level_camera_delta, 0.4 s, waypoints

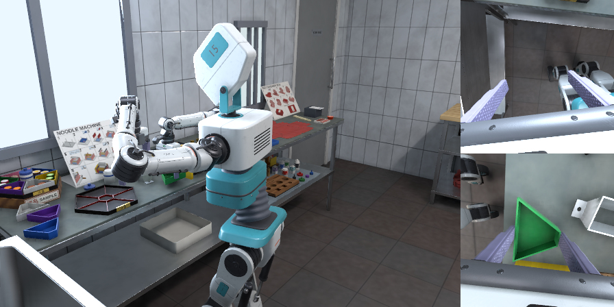R -307 712 1779, 0 100 0, -76 0 65, 90. L -347 520 1288, 0 100 0, 44 0 90, 128. Base. Camera 1626, 0 32 95, 100 0 0

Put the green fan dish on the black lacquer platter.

R500419500500500500497 L500500500
